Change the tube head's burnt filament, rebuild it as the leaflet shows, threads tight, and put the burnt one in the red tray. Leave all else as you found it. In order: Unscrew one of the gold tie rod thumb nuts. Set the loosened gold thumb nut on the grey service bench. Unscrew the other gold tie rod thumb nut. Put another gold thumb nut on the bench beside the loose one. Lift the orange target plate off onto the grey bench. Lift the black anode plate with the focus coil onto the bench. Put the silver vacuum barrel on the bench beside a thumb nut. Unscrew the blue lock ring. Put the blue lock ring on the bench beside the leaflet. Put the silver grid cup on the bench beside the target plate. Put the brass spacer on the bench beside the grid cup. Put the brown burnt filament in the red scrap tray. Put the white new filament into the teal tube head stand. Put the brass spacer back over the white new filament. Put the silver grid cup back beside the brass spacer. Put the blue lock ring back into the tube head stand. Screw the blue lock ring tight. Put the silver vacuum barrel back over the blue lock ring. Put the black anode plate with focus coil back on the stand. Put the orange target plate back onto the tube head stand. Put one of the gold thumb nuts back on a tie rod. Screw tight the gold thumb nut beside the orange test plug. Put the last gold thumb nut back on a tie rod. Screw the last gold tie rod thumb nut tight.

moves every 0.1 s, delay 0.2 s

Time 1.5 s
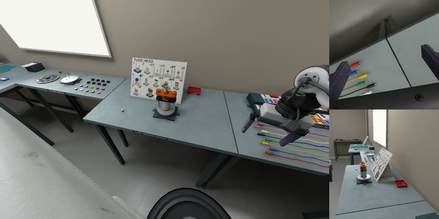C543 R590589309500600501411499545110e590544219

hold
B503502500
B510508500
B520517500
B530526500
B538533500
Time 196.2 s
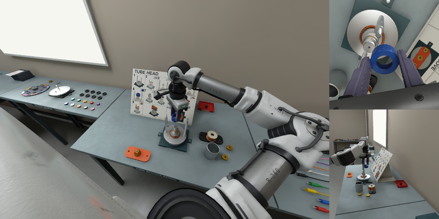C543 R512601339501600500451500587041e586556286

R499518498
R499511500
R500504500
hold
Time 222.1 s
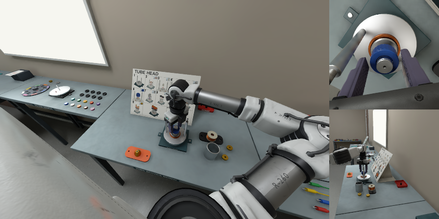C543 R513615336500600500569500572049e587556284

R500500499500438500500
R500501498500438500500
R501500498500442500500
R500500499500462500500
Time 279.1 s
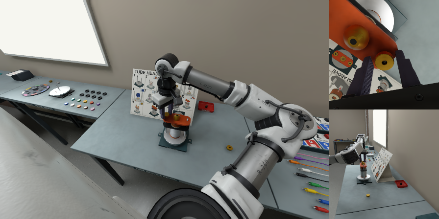C543 R501593339500600500424500435036e579557297

R500500500500538500500
R500500500500553499500
R500500500500558499500e497472488
R500500500500559500500
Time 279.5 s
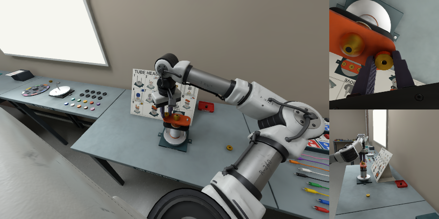C543 R501593339500600500403500474026e578551295

R500500500501560500500e498487494
R500500500501560500500e498492497
R500500500500560500500e500499500
R500500500500560500500e500500500
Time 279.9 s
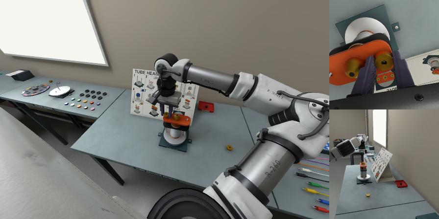C543 R501593339500600500410500544026e578545291

R500500500500560500500e501502500
R500500500501559500500e501503501
R500500500501559500500e500500500
R500500500501560500500e501503501
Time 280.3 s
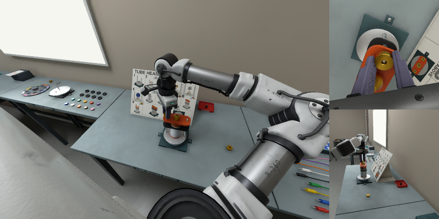C543 R501593339500600500481500598026e578545291

R500500500501560500500e499496498
R500500500500560500500e500499499
R500500500500560500500e500499499
R500500500500560499500e500501501
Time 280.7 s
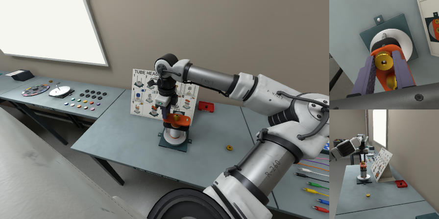C543 R501593339500600500550500587026e578545291

R500500500501560499500e501502501
R500500500501560499500e500500500
R500500500501559500500e500502501
R500500500500559500500e499496498
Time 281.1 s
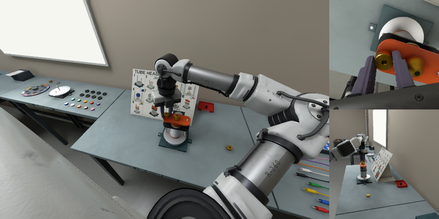C543 R501593339500600500599500512026e578545291

R500500500500560500500e499498500
R500500500500560500500e500499500
R500501500500560500500e500501501
R500501500500560500500e500502501
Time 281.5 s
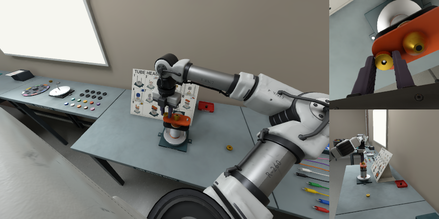C543 R501593339500600500576500435026e578545291

R500501500500560500500e500499499
R500501500500547500500
R500500500500526500500
hold
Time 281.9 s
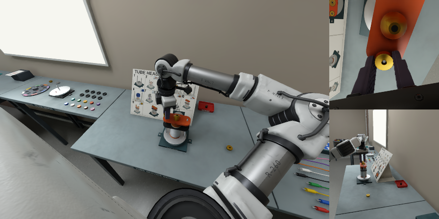C543 R501593339500600500516500401026e578545291

hold
hold
R500500500500498500510
R500500500500492500509
R500500500500474500500
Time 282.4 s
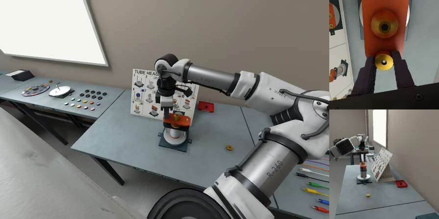C543 R501593339500600500502500400026e578543290

R500500500500454500500e504522510
R500501500500443500500
R500501500500440500500
R500500500500440500500e500512506
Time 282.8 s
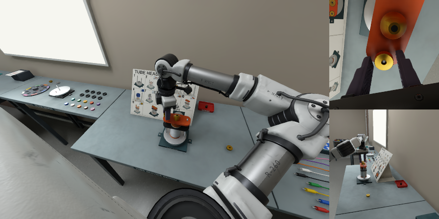C543 R501593339500600500534500406036e578547292

R500500500500440500500
R500500500500440500500e500500500
R500500500500440500500e500498499
R501500500500440499500e499493498
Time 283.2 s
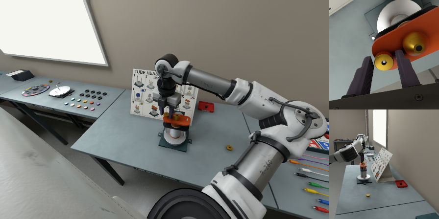C543 R501593339500600500592500461035e579554295

R500500500500440500500e500502501
R500500500500440500500e499499500
R500500500499440500500e500502501
R500500500499440500500e500499500
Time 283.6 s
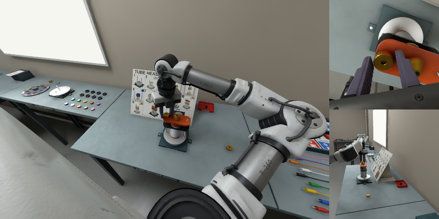C543 R501594339500600500586500551035e579553295

R499500500500440500500e500503502
R500500500500440500500e500500500
R500500500500440500500e500497498
R500500500499440500500e500498499
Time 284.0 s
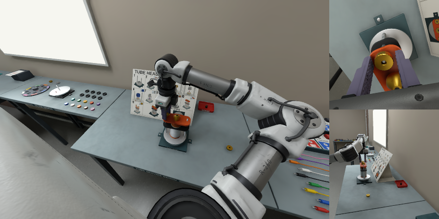C543 R501594339500600500521500598035e579554296

R500500500499440500500e501499499
R500500500499440500500e500502501
R500500500500440500500e501500499
R500500500500439500500e500502501
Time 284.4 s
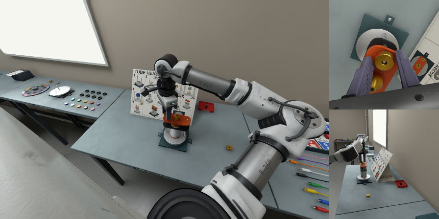C543 R501593339500600500442500582035e579553295

R500500500500440500500e500499500
R500500500499440500500e500502501
R500500500500440500500e500497498
R500500500500440500500e500503501
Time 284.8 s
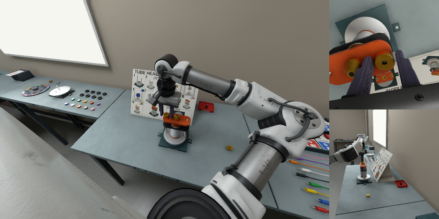C543 R501594339500600500401500513035e579554295

R500500500500444500500
R500500500499463500500
R500500501500484500500
R500500500
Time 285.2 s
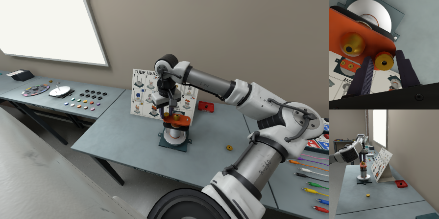C543 R501593339500600500421500439035e579557297

hold
hold
R500500500500501500465
R500500500500502500500
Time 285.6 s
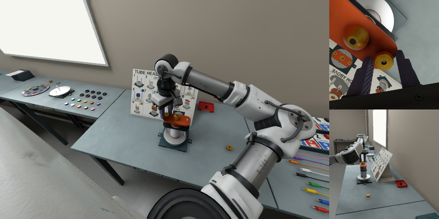C543 R501594339500600501425500434035e579557297

R500500500500505500500
R500500500500510500500
R500500500500527500500
R500500500500546500500e499478490
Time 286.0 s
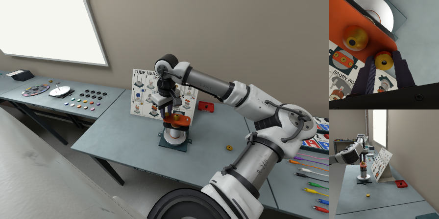C543 R501593339500600500422500437027e579557297

R500500500500557500500
R500500500500559500500
R500500500500560500500e498483492
R500500500500560500500e498490496
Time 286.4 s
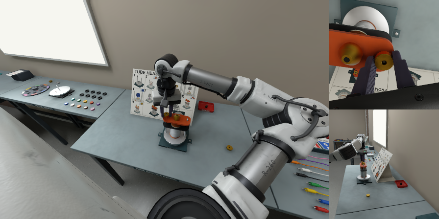C543 R501593339500600500400500494026e578550294

R500500500500560500500e500500500
R500500500500559500500e500497499
R500500500500559500500e500500500
R500500500501560500500e500498499
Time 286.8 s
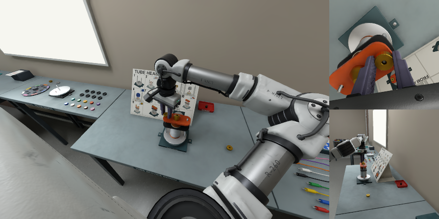C543 R501593339500600500428500569026e578545292

R500500500501560500500e500502501
R500500500501560500500e501503501
R500500500501560500500e500501500
R500500500501560500500e500499499
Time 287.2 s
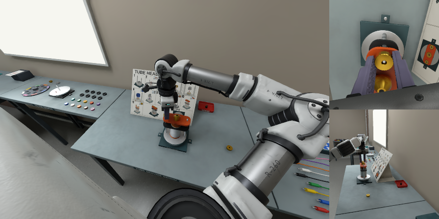C543 R501594339500600500512500599026e578545292

R500500500501560500500e499496498
R500500500501559500500e500501500
R500500500500559500500e500500500
R500500500500560500500e500501501
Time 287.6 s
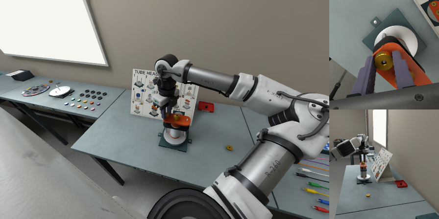C543 R501594339499600500581501559026e578545291

R500500500500560499500e499496499
R500500500500560499500e500498499
R500500500501560499500e500500500
R500500500501560499500e500500500
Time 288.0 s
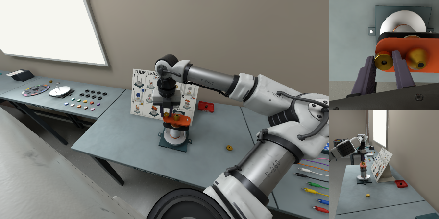C543 R501594339499600500600500492026e578545291

R500500500500560500500e501503501
R500501500500560500500e500500500
R500501500500560500500e500502501
R500501500500556500500
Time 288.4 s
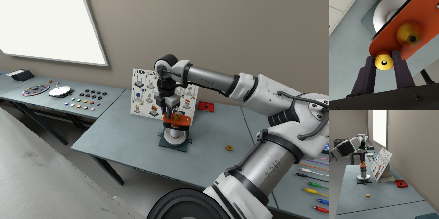C543 R501594339500600500553500415026e578545291

R500501500500537500500e500493496
hold
hold
R500500500500500500500
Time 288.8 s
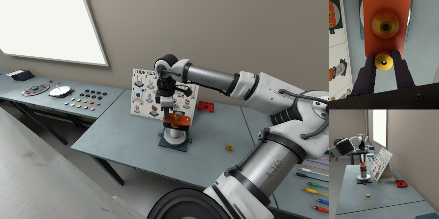C543 R501594339500600500503500400026e578543291

hold
R500500500500499500510
R500500500500497500509
R500500500500484500500
R500500500500463500500
R500501500500447500500
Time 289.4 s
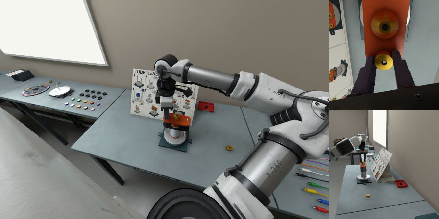C543 R501594339500600500505500400029e578544291

R500501500500441500500e503528513
R500500500500440500500e501521510
R500500500500440500500e500510505
R500500500500440500500e500502501
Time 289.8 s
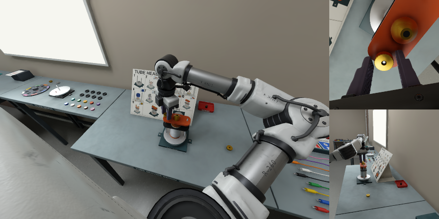C543 R501594339500600500561500421035e579551294

R500500500500440500500e499500501
R500500500500440500500e499495498
R500500500500440500500e499499500
R500500500500440500500e499499500
